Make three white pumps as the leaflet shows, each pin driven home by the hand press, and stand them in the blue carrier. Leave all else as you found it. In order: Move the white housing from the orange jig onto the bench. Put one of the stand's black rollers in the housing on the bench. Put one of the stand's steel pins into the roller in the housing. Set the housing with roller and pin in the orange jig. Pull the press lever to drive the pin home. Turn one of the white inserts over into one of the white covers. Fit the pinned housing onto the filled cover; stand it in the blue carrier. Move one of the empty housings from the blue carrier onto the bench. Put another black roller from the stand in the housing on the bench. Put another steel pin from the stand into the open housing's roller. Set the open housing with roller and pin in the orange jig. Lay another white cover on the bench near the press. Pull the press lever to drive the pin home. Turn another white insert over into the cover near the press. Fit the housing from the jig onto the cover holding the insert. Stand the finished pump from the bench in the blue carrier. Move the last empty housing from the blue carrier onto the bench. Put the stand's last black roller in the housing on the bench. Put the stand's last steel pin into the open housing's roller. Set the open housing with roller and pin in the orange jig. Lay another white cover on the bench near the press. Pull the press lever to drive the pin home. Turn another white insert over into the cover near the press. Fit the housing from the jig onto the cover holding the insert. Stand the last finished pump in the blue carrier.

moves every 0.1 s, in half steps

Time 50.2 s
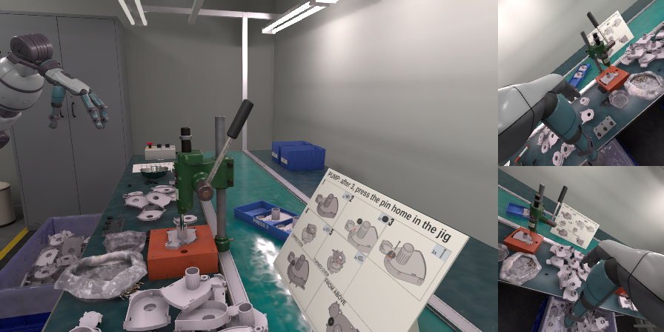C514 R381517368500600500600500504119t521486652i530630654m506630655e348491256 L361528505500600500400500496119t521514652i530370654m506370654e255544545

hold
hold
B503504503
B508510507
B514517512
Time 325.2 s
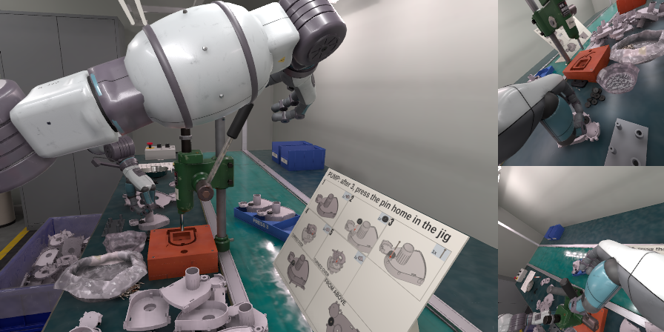C514 R504510429436542564577536553072t521511653i530604655m506604654e415517355 L404607511502599489412507547000t524452633i528435635m509445581e292528596

hold
hold
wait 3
L500502500
hold
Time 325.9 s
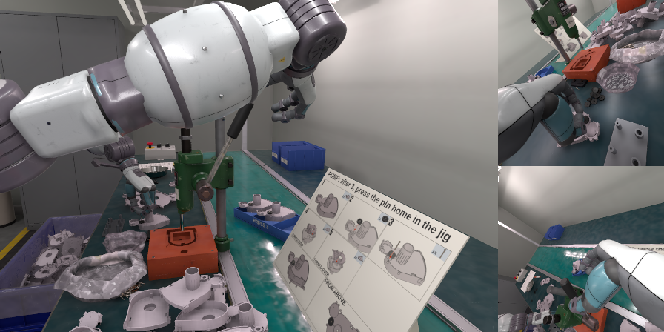C514 R504510429436542564577536553072t521511653i530604655m506604654e415517355 L404607511502599489412507547000t524452633i528435635m509445581e292528596

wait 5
L500504500
L497510500
L497512500
L500510500
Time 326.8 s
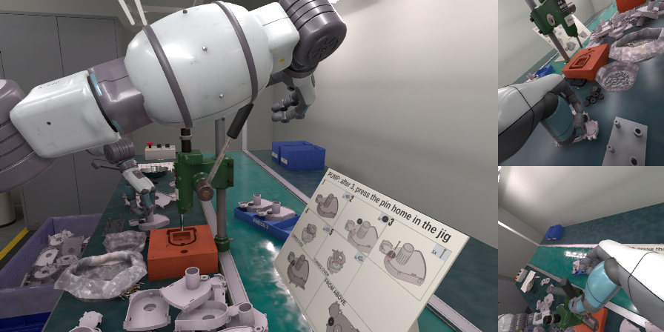C514 R504510429436542564577536553072t521511653i530604655m506604654e415517355 L404609511502599489412507547000t524452633i528435635m509445581e292529596

hold
L500502500
hold
hold
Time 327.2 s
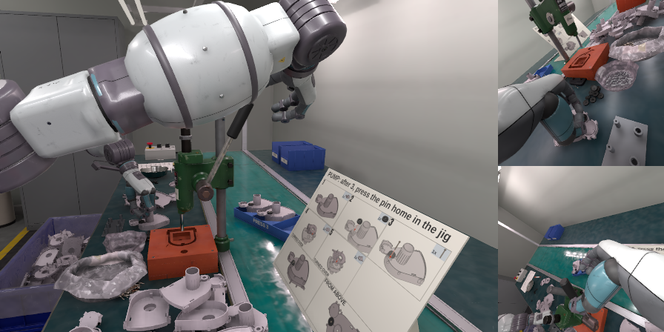C514 R504510429436542564577536553072t521511653i530604655m506604654e415517355 L404610511502599489412507547000t524452633i528435635m509445581e292529596

hold
Lt500499500i499499500m500501505
Lt500501500i499498500m500500507
Lt500504500i499495500m500500508
Lt500508500i499492500m500500506
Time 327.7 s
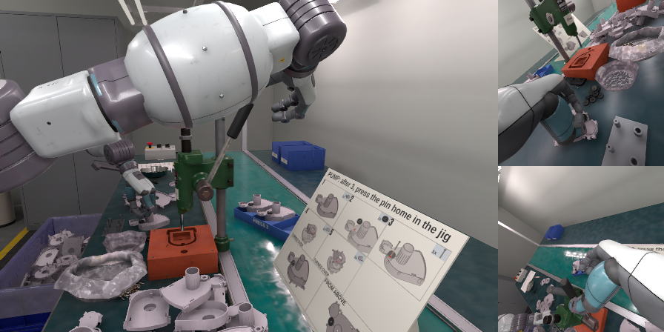C514 R504510429436542564577536553072t521511653i530604655m506604654e415517355 L404610511502599489412507547000t524453633i527432635m509446588e292529596

Lt500508500i499492500m500500503
Lt500505500m500500502
Lt500501500
Li500499500
L500496500
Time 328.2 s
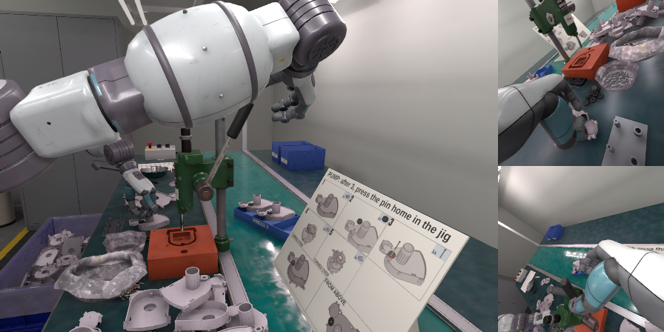C514 R504510429436542564577536553072t521511653i530604655m506604654e415517355 L404610511502599489412507547004t524460633i526424635m509446592e292529596

L500488500
L500472500
L500456500e494484500
L500448500e489478500
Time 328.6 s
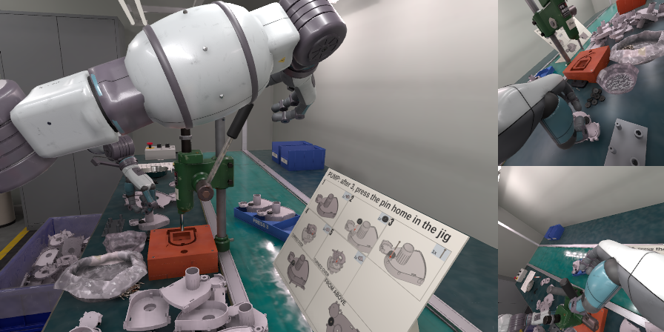C514 R504510429436542564577536553072t521511653i530604655m506604654e415517354 L404605511502599489412507547004t524460633i527424635m509446592e291527596

L500450500e492480500
L500464500
hold
hold
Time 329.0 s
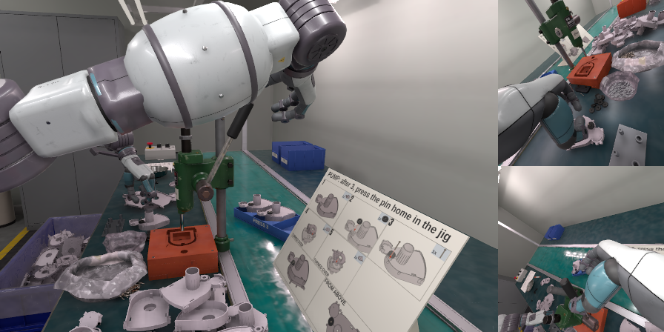C514 R504510429436542564577536553072t521511653i530604655m506604654e415517354 L404597511502599489412507547004t524460633i527424635m509446592e290525596

hold
L500500500
hold
Lt501504505i499494507m499500505
Lt500518516i500478517m498493527
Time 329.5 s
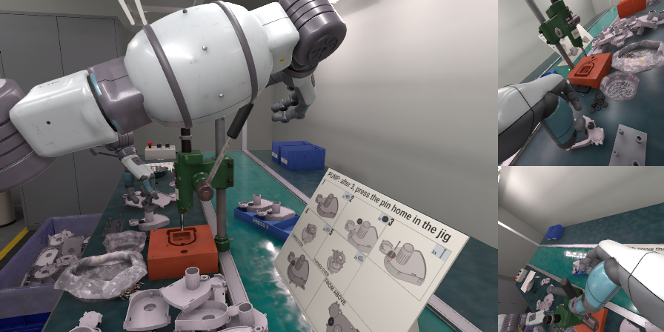C514 R504510429436542564577536553072t521511653i530604655m506604654e415517354 L404597511502599489412507547009t524463637i526419641m508446597e290525596

Lt501533520i502460518m498465553
Lt499541513i507457509m501435552
Lt499533503i504473500m502440529
Lt497518498i505489497m501460506
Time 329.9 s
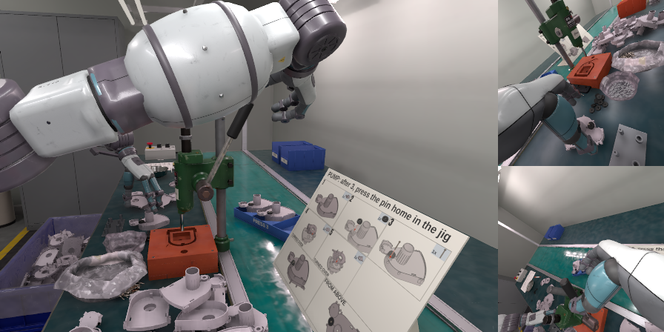C514 R504510429436542564577536553072t521511653i530604655m506604654e415517354 L404597511502599489412507547110t523508653i531374655m509382655e290525596

Lt498509498i503497499m501482500
hold
hold
hold
L501494507493492501500t500494501i500501500m500502500
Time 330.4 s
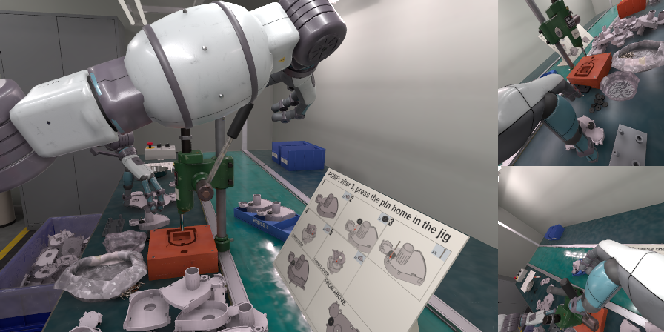C514 R504510429436542564577536553072t521511653i530604655m506604654e415517354 L404597511502599489412507547119t522514652i534373655m509370655e290525596

L502490514486482502500t500491501i500504500m500505499
L502490523480476505500t500489501i500506500m500508500
L501494524477474505500t500490500i500506498m500510500
L502498526476474506500t499490500m500511500
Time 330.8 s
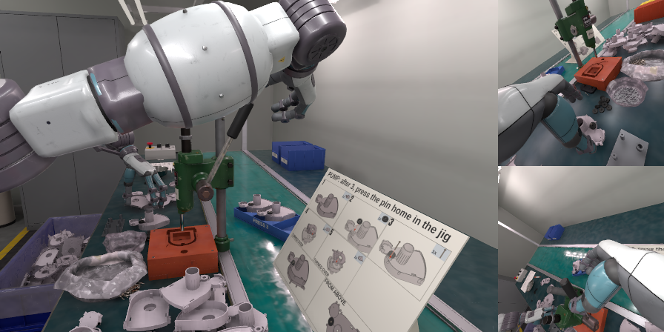C514 R504510429436542564577536553072t521511653i530604655m506604654e415517354 L404595514501597478406509533100t522501653i533383656m509378654e285527597

L501502524477472505500t499490500i501505499m500511500
L502504526477472505500t500489500i501507500m500510500
L501504524477472505500t500489500i500509500m500510500
L501504524476474506500t500489500i500510500m500511500e473506503
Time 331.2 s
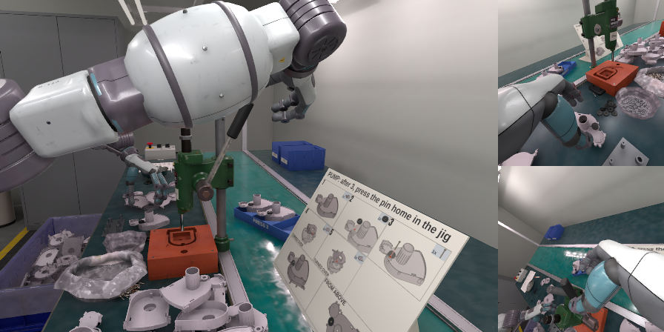C514 R504510429436542564577536553072t521511653i530604655m506604654e415517354 L405595518503593465402509516079t521489653i534390655m509390654e279530598

L502506523477474505500t500491500i500510500m500511500
L502508523477472505500t500498500i500511500m500510500
L502510523477472505500t500499500i500505500m500505500
L502512520477472505500t500498500i500505500m500503500
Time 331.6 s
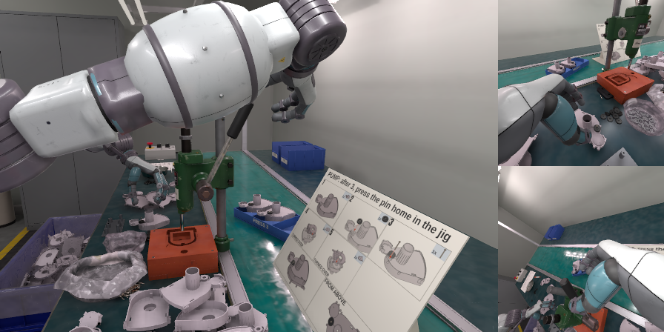C514 R504510429436542564577536553072t521511653i530604655m506604654e415517354 L405597522508586449400505493057t521481653i534403654m509404654e274532598

L501514518477474505500t500501500i500501500m500501500
L501514513479476504500t500497500i500503500m500503500
L501514507484480504500t500499500i500501500m500501500
L501508501491488503500t500498500i500501500m500501500
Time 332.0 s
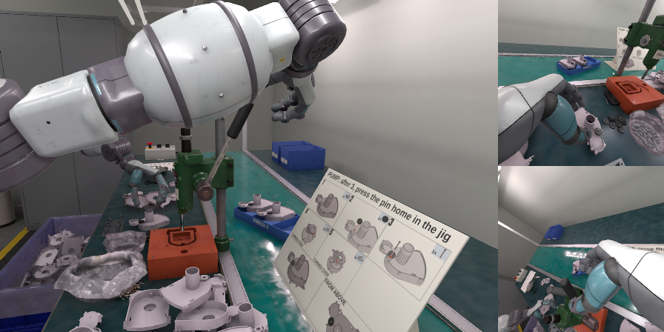C514 R504510429436542564577536553072t521511653i530604655m506604654e415517354 L406599525515578439403500476052t521479653i534406655m509407654e270534598

Lm500499500
hold
hold
hold
L505514487t500496500i500503500m500504500
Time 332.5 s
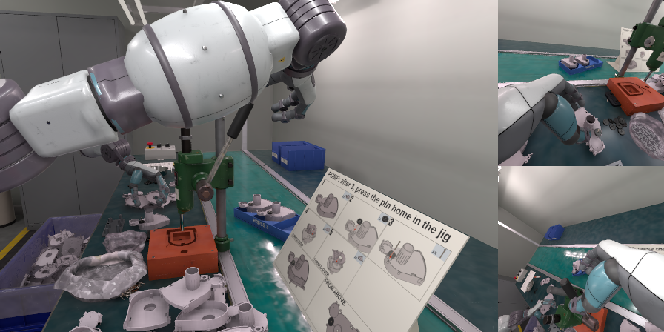C514 R504510429436542564577536553072t521511653i530604655m506604654e415517354 L406599525516577439403499474052t521478653i534406655m509406654e270534598

L508528476499500499500t500495500i500505500m500505500
L509536472t500499500i500501500m500501500
L508530476t500496500i500502500m500501500e528502498
L508526479t500499500m500501500e528498498
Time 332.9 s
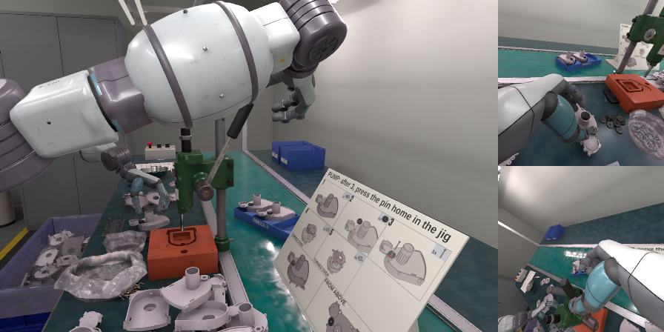C514 R504510429436542564577536553072t521511653i530604655m506604654e415517354 L408605520516577438403499474045t521475653i534409655m509409654e275535598

L506522480t500498500i500501500
L502516487t500494499i500503500m500504499
Lt500498500i500501500m500501500
Lt500501500
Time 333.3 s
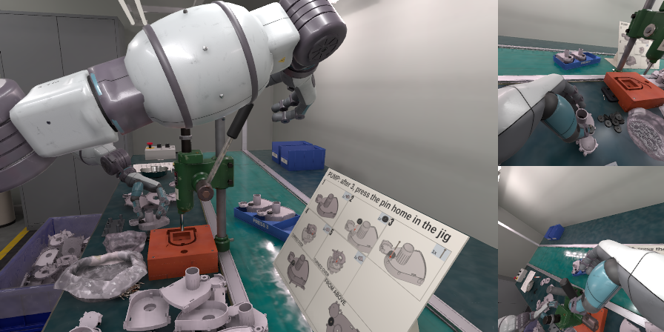C514 R504510429436542564577536553072t521511653i530604655m506604654e415517354 L408608517516577438403499474038t522471653i534412655m509412654e278535598

L500500500
hold
Lt500496500i500503500m500503500
Lt500492500i500507500m500506500
Lt500490500i500510500m500509500
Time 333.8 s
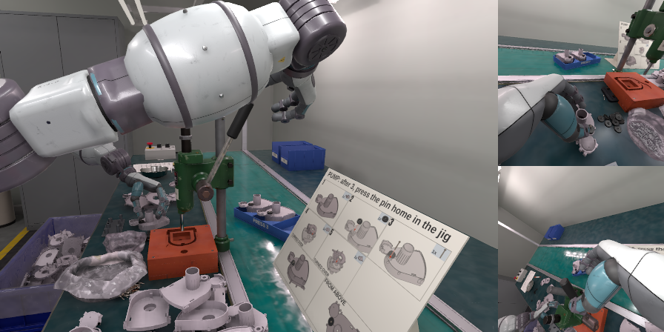C514 R504510429436542564577536553072t521511653i530604655m506604654e415517354 L408608517516577438403499474033t521469653i534415655m509415654e278535598

Lt500490500i500511500m500511500
Lt500498499i500500499m500500499
Lt501493498i499500499m500500499
Lt501488496i499502499m500502498
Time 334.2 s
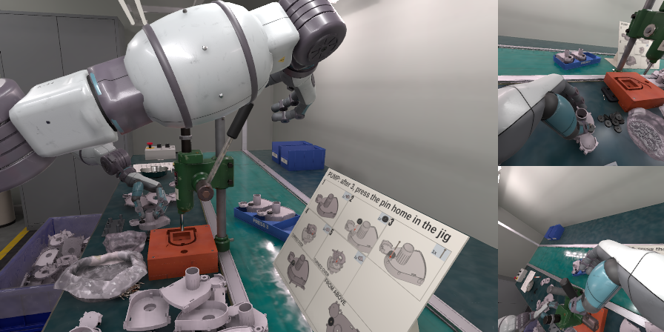C514 R504510429436542564577536553072t521511653i530604655m506604654e415517354 L408608517516577438403499474023t522463653i534420654m509419654e278536598

Lt501488497i499505499m500505498
Lt501487496i499508498m499508497
Lm499508498
L501484499
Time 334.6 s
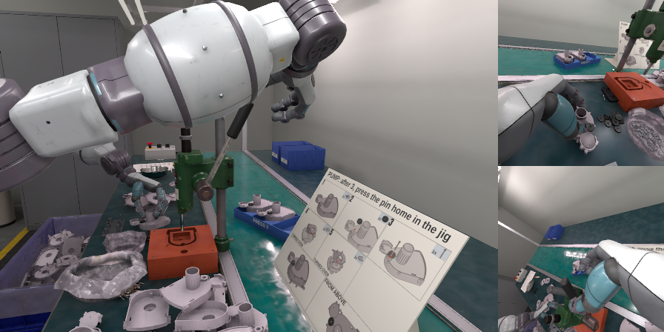C514 R504510429436542564577536553072t521511653i530604655m506604654e415517354 L408608517516577438403499474020t522462652i533422654m509420653e278536598

L502458496500498500500t501486496m500508498
L506428483501492499500t500487497m500507498
L511408468503484497500
L521410447504476493500t501486496e533482497
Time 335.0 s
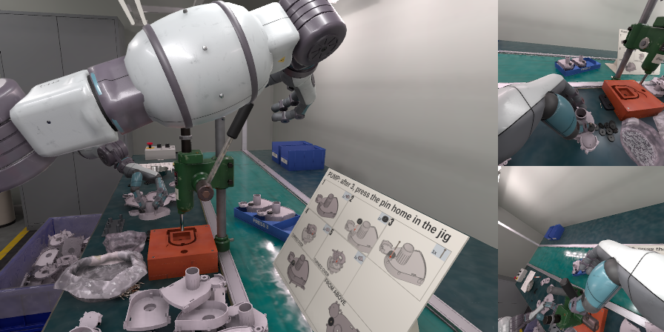C514 R504510429436542564577536553072t521511653i530604655m506604654e415517354 L410596515520577440405500469020t522462653i533422654m509420654e277534598

L529424426504468493500t501483495i499507498m500509497
L537442411505464490500t501481494i499509497m500510496
L540456405505462490500t501480494
L540468402506462489500t501479494i499510498m499511496e651492465
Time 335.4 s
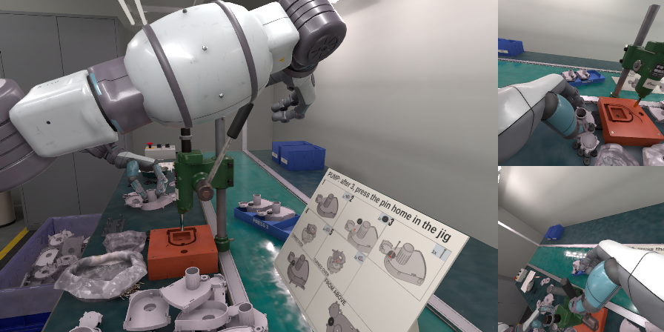C514 R504510429436542564577536553072t521511653i530604655m506604654e415517354 L417583499537578449415507448020t522461653i533422654m509420654e295532596

L540476402506460489500e671488446
L540486405506460489500e678492432
L538496406505460490500e680500414
L538514412506460492500e679512395
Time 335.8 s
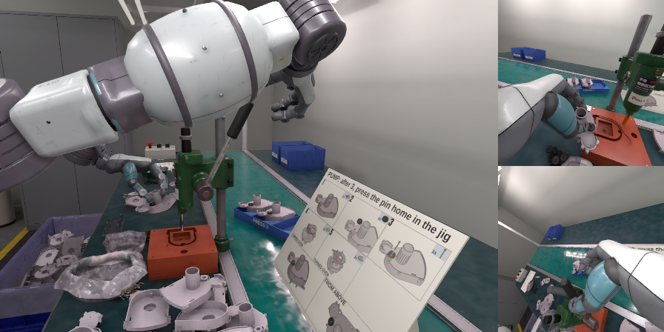C514 R504510429436542564577536553072t521511653i530604655m506604654e415517355 L424580484553576462430514429019t522461653i534422655m509420654e328530584

L541524415507460490500e671518384
L541540421506462492500e654532375
L542548428506462492500e634542374
L543544440507470493500e602542390
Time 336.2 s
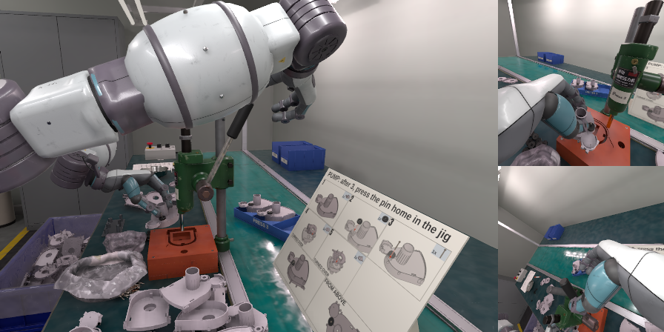C514 R504510429436542564577536553072t521511653i530604655m506604654e415517354 L434585468567572483456520413019t522461653i534422655m509420654e358536561

L541536459507482496500e566532421
L532520478506492497500e534516457
L516510493t500486496i499507498m500509497e515502481
Lt500487496m500508497
